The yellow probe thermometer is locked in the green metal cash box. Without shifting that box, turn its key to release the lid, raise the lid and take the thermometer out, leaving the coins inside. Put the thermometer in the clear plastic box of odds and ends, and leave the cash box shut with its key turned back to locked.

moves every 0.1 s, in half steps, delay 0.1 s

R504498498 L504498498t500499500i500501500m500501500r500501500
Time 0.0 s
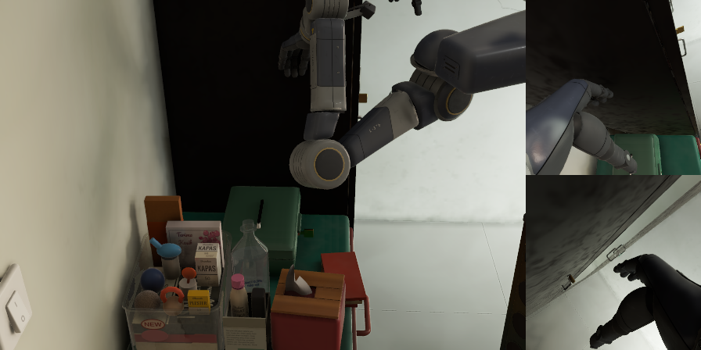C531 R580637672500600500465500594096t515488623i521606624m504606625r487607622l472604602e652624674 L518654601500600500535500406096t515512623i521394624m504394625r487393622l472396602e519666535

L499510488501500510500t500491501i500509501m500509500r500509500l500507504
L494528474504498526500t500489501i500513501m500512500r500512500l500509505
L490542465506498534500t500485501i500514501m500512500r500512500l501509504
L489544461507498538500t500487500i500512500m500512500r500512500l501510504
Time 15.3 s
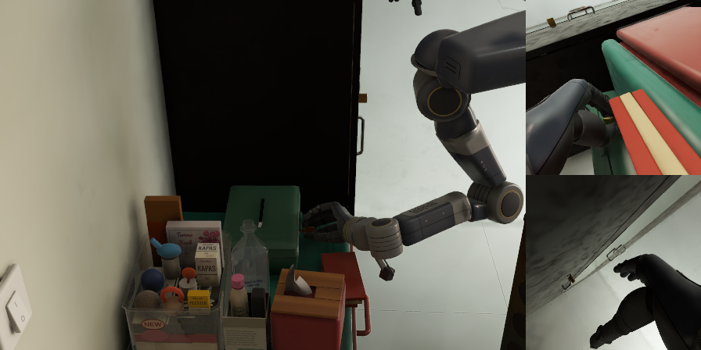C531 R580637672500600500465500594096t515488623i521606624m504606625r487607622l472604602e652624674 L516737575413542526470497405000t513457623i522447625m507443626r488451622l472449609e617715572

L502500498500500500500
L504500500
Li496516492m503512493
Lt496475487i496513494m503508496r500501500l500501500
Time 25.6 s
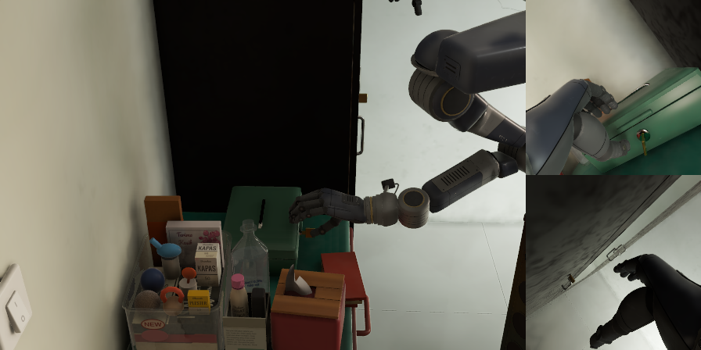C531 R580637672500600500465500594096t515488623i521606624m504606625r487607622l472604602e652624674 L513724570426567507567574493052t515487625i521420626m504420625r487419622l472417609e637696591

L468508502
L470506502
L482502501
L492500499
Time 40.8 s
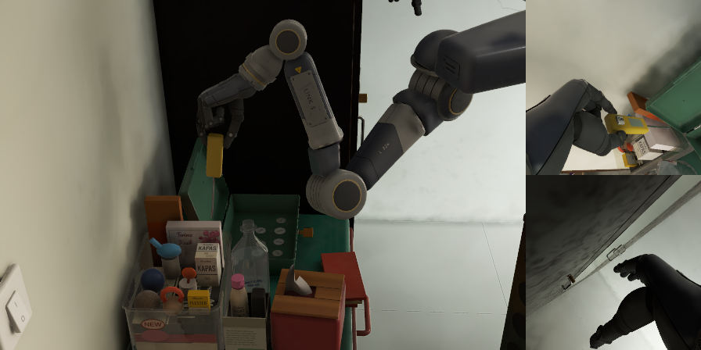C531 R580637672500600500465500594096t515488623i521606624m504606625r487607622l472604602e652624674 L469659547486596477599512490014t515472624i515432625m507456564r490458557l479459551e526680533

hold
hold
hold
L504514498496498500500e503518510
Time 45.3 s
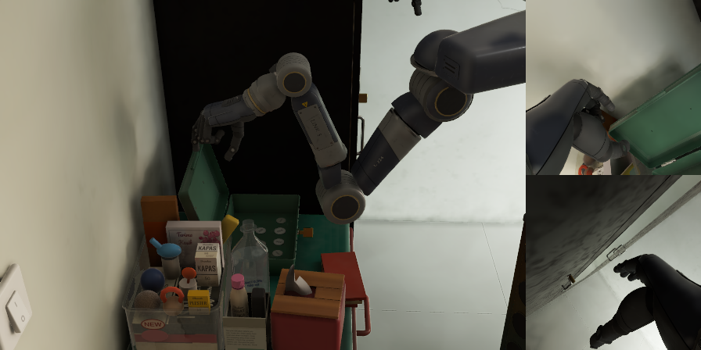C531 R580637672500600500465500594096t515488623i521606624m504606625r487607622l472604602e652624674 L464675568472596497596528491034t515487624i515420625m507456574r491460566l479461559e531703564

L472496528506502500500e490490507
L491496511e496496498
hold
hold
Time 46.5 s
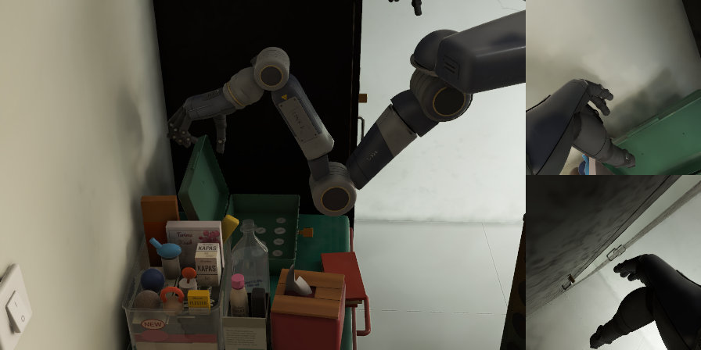C531 R580637672500600500465500594096t515488623i521606624m504606625r487607622l472604602e652624674 L457674575473596502596527491089t515508624i520397625m503412625r487425622l477441606e528701566

Lm501490500r500483498l497470493
Lm500496500r501493499
hold
hold
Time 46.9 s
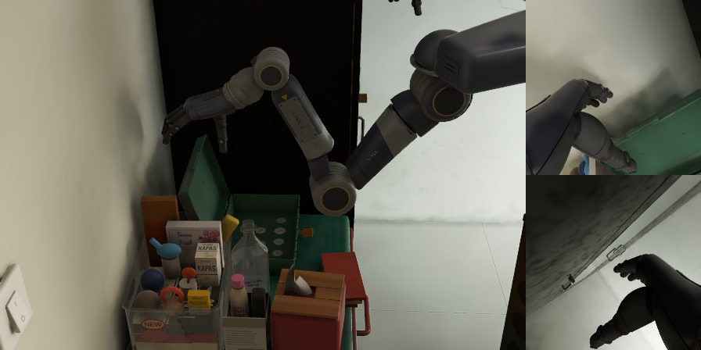C531 R580637672500600500465500594096t515488623i521606624m504606625r487607622l472604602e652624674 L457674575473596502596527491096t515512623i521395624m504394626r488395622l471396603e528701566

Ll500499500
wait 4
Ll500499499
hold
hold
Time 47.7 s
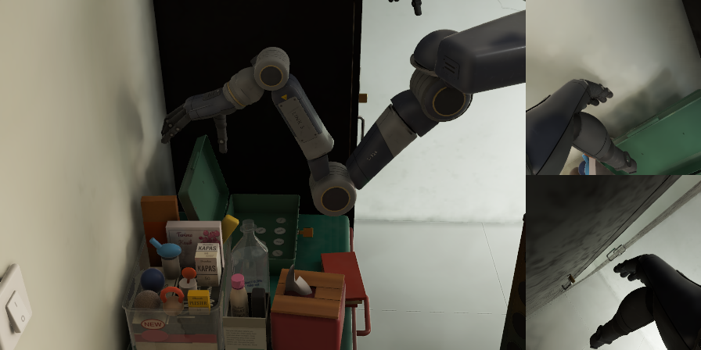C531 R580637672500600500465500594096t515488623i521606624m504606625r487607622l472604602e652624674 L457674575473596502596527491096t515512623i521394624m504394625r488393622l472397603e528701566

hold
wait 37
L500516498502500504500t500491501i500509501m500505500r500505500l500505503
L498532498503500508500t500484501i500516501m500512500r500512500l500511505
L496538500501500508500t500485501
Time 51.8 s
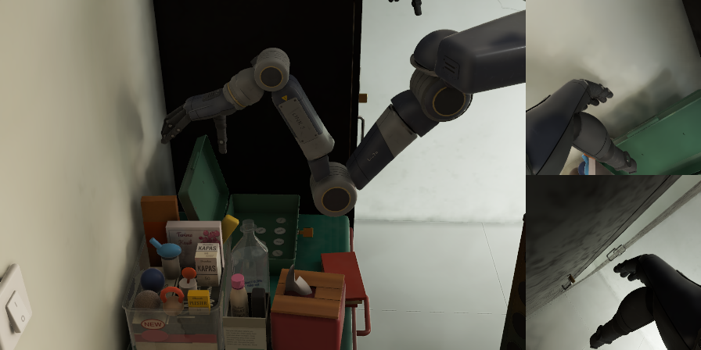C531 R580637672500600500465500594096t515488623i521606624m504606625r487607622l472604602e652624674 L457675575472596503595528491096t515510623i521397625m504395625r488394622l472400604e530702567

L496538500501500508500t500487500i500512500m500512500r500511500l500510503
L494538500500500506500t500487500i500512500m500512500r500511500l500511501
L492538499500500504500t500486500i500513500m500512500r500511500l500512500
L490538499t500494500i500506500m500512500r500511500l500503500
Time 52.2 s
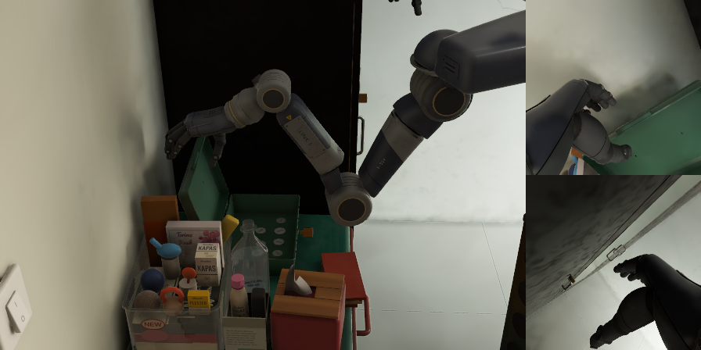C531 R580637672500600500465500594096t515488623i521606624m504606625r487607622l472604602e652624674 L455684575467594503594533492064t515492624i521415625m504410626r488409622l472414610e538709568

L490536501t500497500i500505500m500510500r500511500l500504500
L492528501t500498500m500505500r500505500l500502500
L496520500m500504500r500505500
L500508498t500499500m500501500
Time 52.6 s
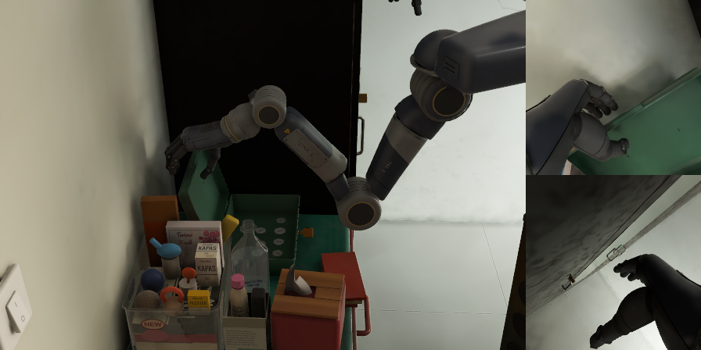C531 R580637672500600500465500594096t515488623i521606624m504606625r487607622l472604602e652624674 L452692576466594503594534492046t515484624i521424625m504423626r488422622l472422609e542712568

L502500498t501495499i500504499m500503499
Lt500499500i500501500m500501500
Lt500494500i500503500m500502500
L502498500t500498500i500502500m500504500r500505500l500504500
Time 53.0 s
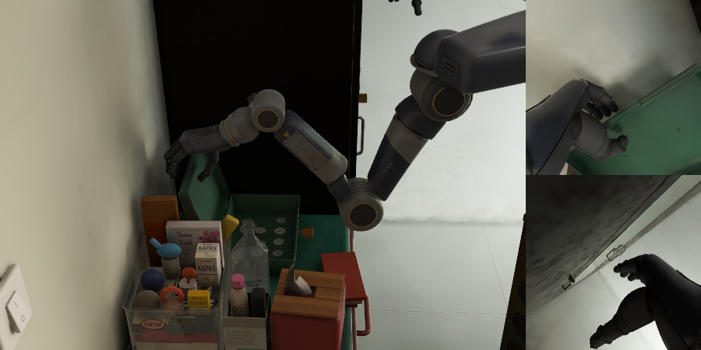C531 R580637672500600500465500594096t515488623i521606624m504606625r487607622l472604602e652624674 L452693576466594503594534492040t515481624i521426625m504425625r488424622l472423609e543713568

Lt500496500i500504500m500505500
Lt500496500i500504500m500505500r500506500l500504500
Li500504500m500505500r500506500l500505500
Lt500497500i500504500m500505500r499506500l500505500
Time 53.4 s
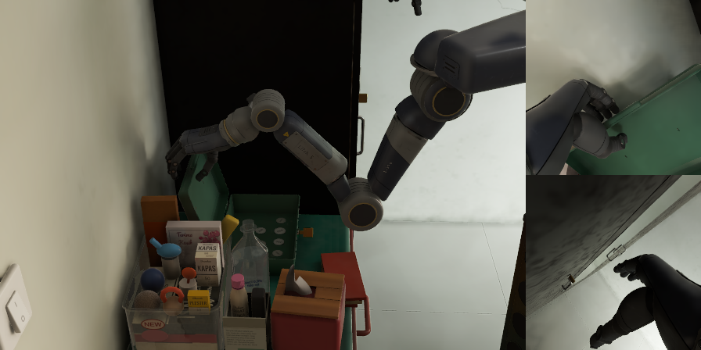C531 R580637672500600500465500594096t515488623i521606624m504606625r487607622l472604602e652624674 L452693576466594503594534492031t515476624i521430625m504431625r488430622l472427609e543713568

Lt500497500i500504500m500505500r500506500l500505500
Lt500496500i500504500m500505500r500506500l500505500
Li500504500m500505500r500506500l500505500
Lt500496500i500504500m500505500r500506500l500506500
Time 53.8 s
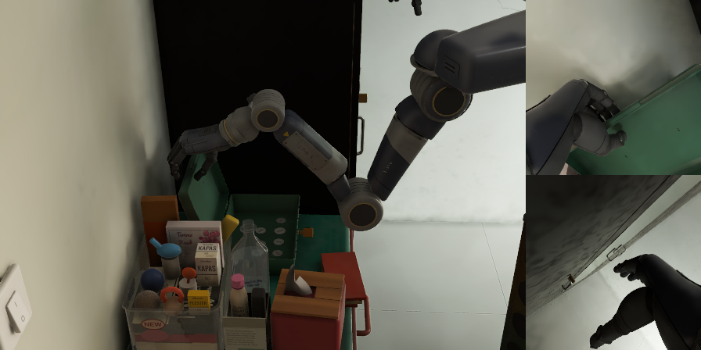C531 R580637672500600500465500594096t515488623i521606624m504606625r487607622l472604602e652624674 L452693576466594503594534492021t515472624i521435625m504437625r488437622l472433609e543713568

Lt500496500i500504500m500505500r500506500l500506500
Lt500496500i500504500m500505500r500501499l501506500
Lt500496500i501504500m500505500l501506500
Lt500496500i501504500m500506500l500506500
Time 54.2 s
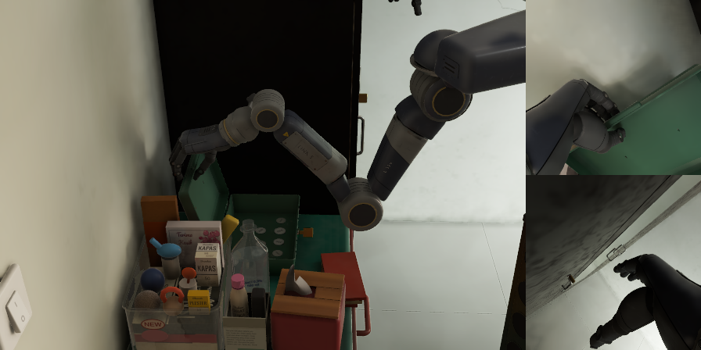C531 R580637672500600500465500594096t515488623i521606624m504606625r487607622l472604602e652624674 L451693576466594503594534491012t515468624i521440625m504442626r487441622l472440609e543713568

Lt499496500i500504500m500500499l500506500
Lt499496500i500504500
Lt500495500i500505500l500501500
Lt501497499i500502499m500504499l501502499
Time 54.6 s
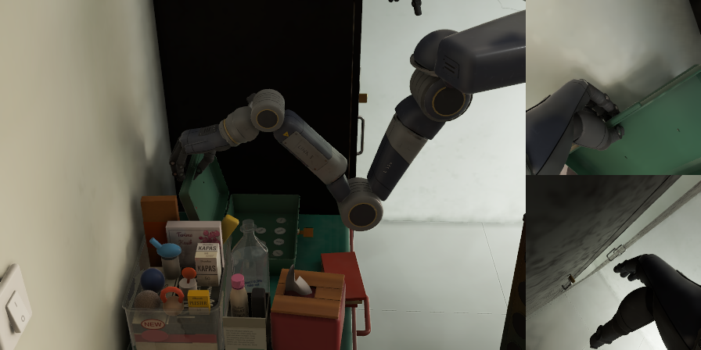C531 R580637672500600500465500594096t515488623i521606624m504606625r487607622l472604602e652624674 L451693576466594503594534491007t515465625i521443626m504443625r487440621l472445610e543713568

Lt501490497i499505498m500506499
Lt502484494i499508496m500507498r500501500
Lt502484494
Lt502484494i499509496m501507497
Li499509497r500502499
Lt501486495
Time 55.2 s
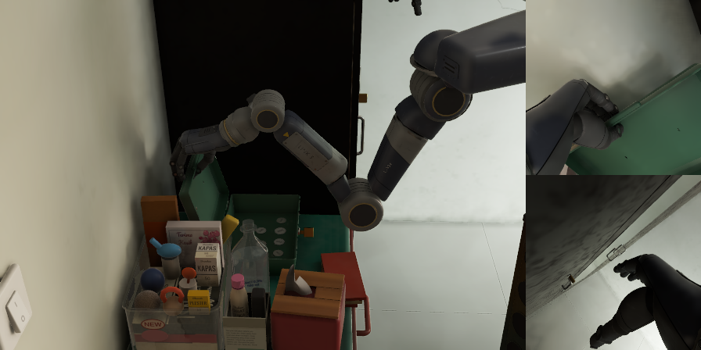C531 R580637672500600500465500594096t515488623i521606624m504606625r487607622l472604602e652624674 L451694576466594503594534491002t515461624i521444625m504445626r487441621l472445609e543713568

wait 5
L504494500
hold
hold
L508494497502498502500
L510492497502498504500
L514492497501500508500
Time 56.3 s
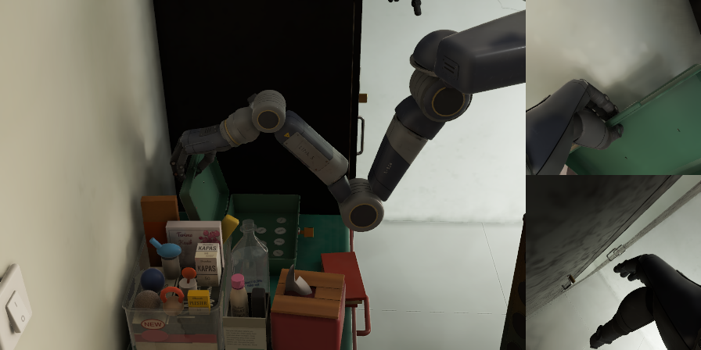C531 R580637672500600500465500594096t515488623i521606624m504606625r487607622l472604602e652624674 L452693576465594503593535492002t515462624i520445625m504445626r487441621l472446609e544713568

L516490499501500510500
L520490499503500510500
L520490497503500512500
L522492496501500514500
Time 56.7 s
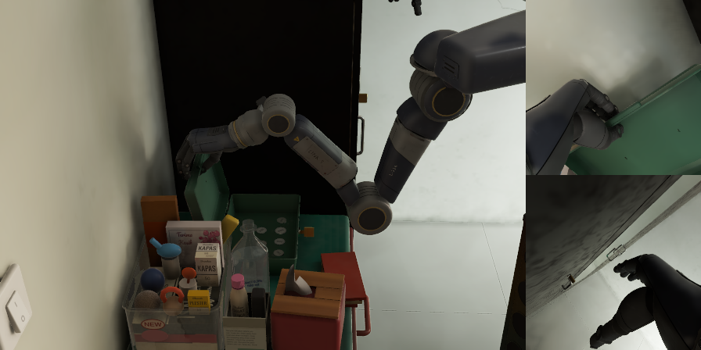C531 R580637672500600500465500594096t515488623i521606624m504606625r487607622l472604602e652624674 L454692576458591504590542492002t515462624i520445625m504445626r487441621l472446609e548715569

L524492496501498514500
L526494496503498516500
L528496496503500518500
L528496496503500516500
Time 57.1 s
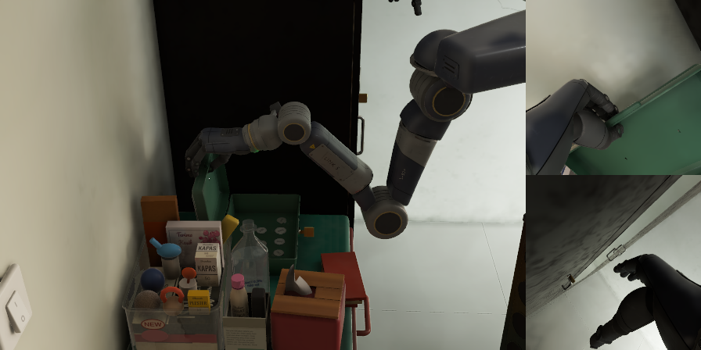C531 R580637672500600500465500594096t515488623i521606624m504606625r487607622l472604602e652624674 L458691575447585505585553492002t515462624i520445625m504445625r487441621l472446609e557719569

L528498496503500516500
L526500496503500518500
L526500496503500516500
hold
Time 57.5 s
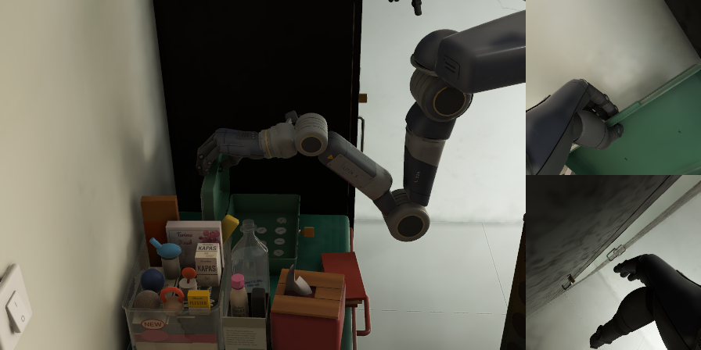C531 R580637672500600500465500594096t515488623i521606624m504606625r487607622l472604602e652624674 L463691575437577506577564493002t515462624i520445625m504445626r487441621l472446609e569722570

L506500498502500502500
hold
hold
Lt501489496i500507497m500504498r501500500
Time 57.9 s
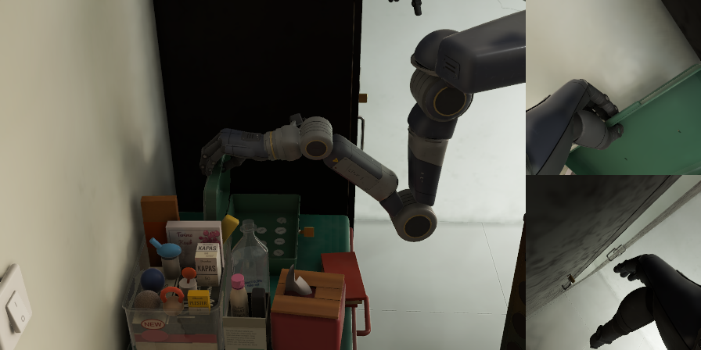C531 R580637672500600500465500594096t515488623i521606624m504606625r487607622l472604602e652624674 L464690575435576506575565493002t515462624i520445625m504445626r487441621l472446609e572723571

L504500498t500496499i500502499m500501499r501500500l500501500
Lt500501500i500499500m500499500r500499500l500499500
Lt500502500i500498500m500498500r499498500l500498500
Lt500504500i500497500m500497500r499497500l500497500
Lt500504500i500497500m500497500r500496500l500496500
Lr500498500l500498500
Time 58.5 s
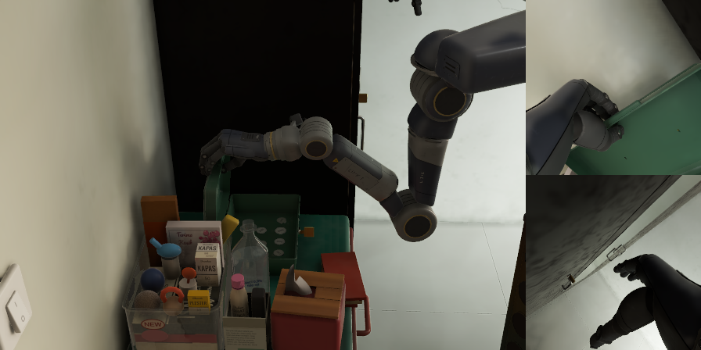C531 R580637672500600500465500594096t515488623i521606624m504606625r487607622l472604602e652624674 L464691575435576506576565493008t515465624i521441625m504442626r487439621l472443610e572723571

Lt500501500r500501500l500497500
Lt500499500l500499500
Lt500499500
hold
Lr500501500
Lr500502499
L504498498t500503500i500497500m500495500r500499499l500495500
L510502497497500490500t500513501i500488500m500488500r501493500l499486500
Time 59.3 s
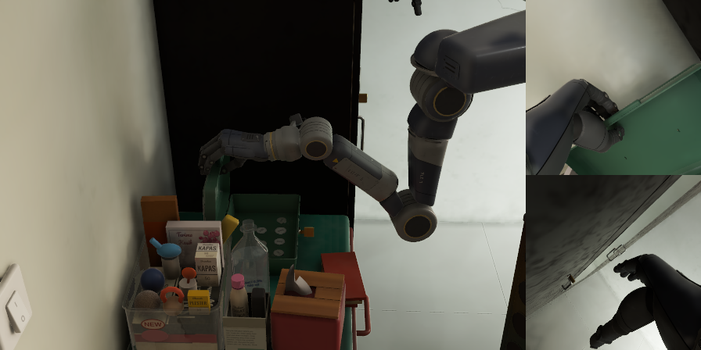C531 R580637672500600500465500594096t515488623i521606624m504606625r487607622l472604602e652624674 L464691575435576506576565493011t515466624i521439626m504440626r487439621l473440610e572723571

L518506497496498478500t500520501i500483500m500483500r500478500l498480500
L518502497498498474500i500484500r500478500l500484500
L514498497498500476500m500490500r500485499l501489499
L510496497498500478500r500497500
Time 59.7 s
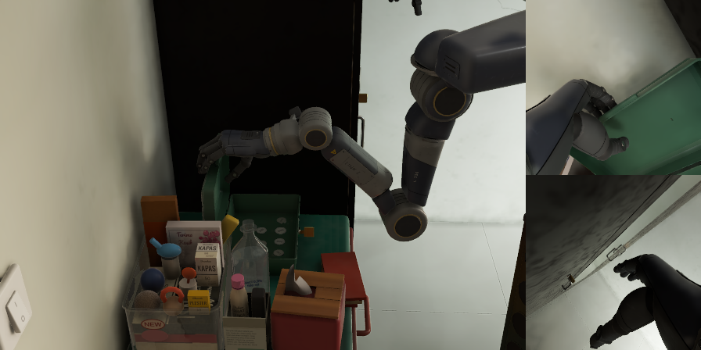C531 R580637672500600500465500594096t515488623i521606624m504606625r487607622l472604602e652624674 L467692574447585504584553493046t515484625i521422626m504423626r487418621l472420610e567722570

L510496497498500478500m500497499r500503501
L510494499498500476500t500501500
L510494499498500476500e447480488
L510494497498500476500
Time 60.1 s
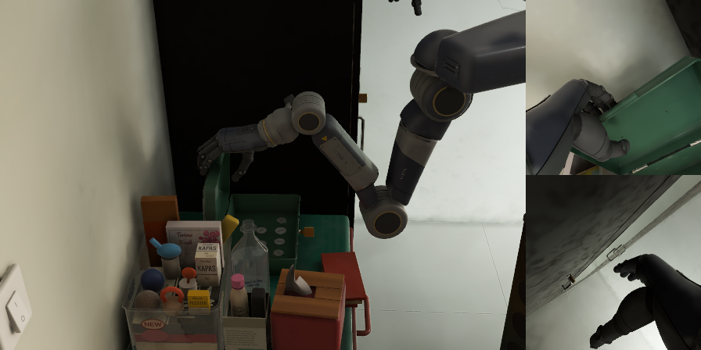C531 R580637672500600500465500594096t515488623i521606624m504606625r487607622l472604602e652624674 L469692574462593503592538492052t515486625i521419626m504419625r487419622l473417609e556719569

L512494497498500478500
L510492497498500478500
L510492497498500478500
L516492497499500482500
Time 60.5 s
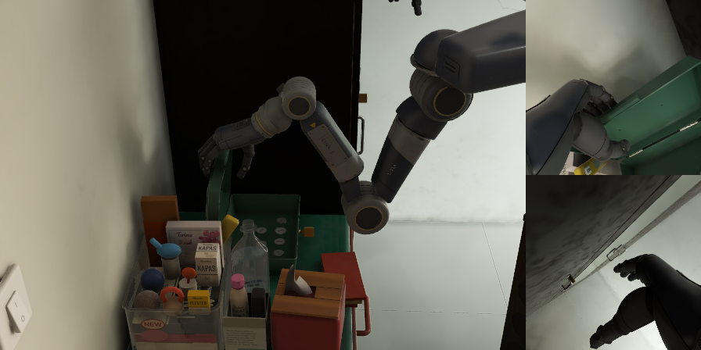C531 R580637672500600500465500594096t515488623i521606624m504606625r487607622l472604602e652624674 L472691574479598502597521492052t515487625i521419626m504419625r487419622l473417609e546714567

L524494496497502488500
L530496496
L534498496
L536504495
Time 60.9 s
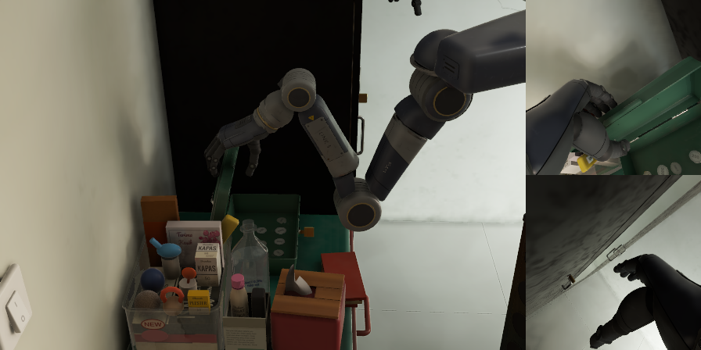C531 R580637672500600500465500594096t515488623i521606624m504606625r487607622l472604602e652624674 L477690573486599501599514491052t515487625i521419626m504419625r487419622l473417609e542712567

L536508495
L534512496502500506500
L530512496503500510500
L518506499501500508500
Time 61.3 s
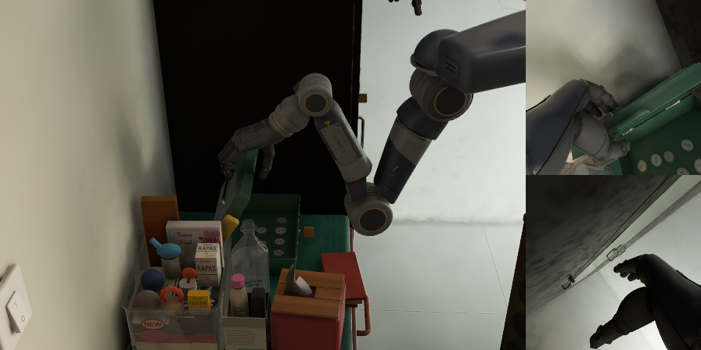C531 R580637672500600500465500594096t515488623i521606624m504606625r487607622l472604602e652624674 L484693573483599502598517491052t515487625i521420626m504419625r487419622l473417609e548715567

L508500499
hold
hold
Lt500498499
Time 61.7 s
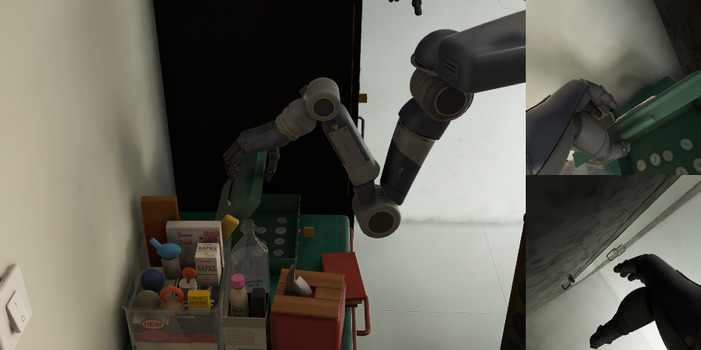C531 R580637672500600500465500594096t515488623i521606624m504606625r487607622l472604602e652624674 L485693573481598502598519491053t515488625i521420626m504419625r487419622l473417609e552717568

hold
L502498498
L500500498
hold
Lt500498500
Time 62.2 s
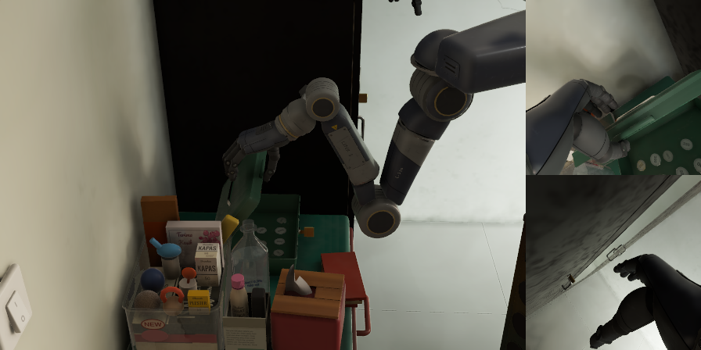C531 R580637672500600500465500594096t515488623i521606624m504606625r487607622l472604602e652624674 L485693573481598502598519491053t515487624i521420626m504419625r487419622l473417609e552717568

hold
hold
Le499500490
Le500500478
Le502498472
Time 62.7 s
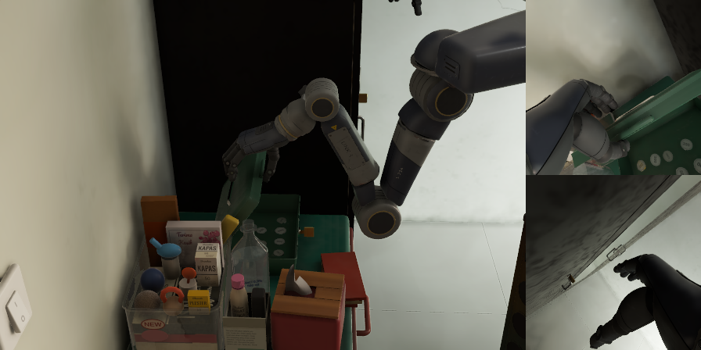C531 R580637672500600500465500594096t515488623i521606624m504606625r487607622l472604602e652624674 L485694573481598502598519491052t515487624i521420626m504419625r487419622l473417609e552717567

Lt500498501e504496470
Lt500500501i500498500m500499500r500498500l500499500e506496470
L512504499501500508500t500507501i500492500m500493500r500492500l500495501
L522512498503500516500t500509500
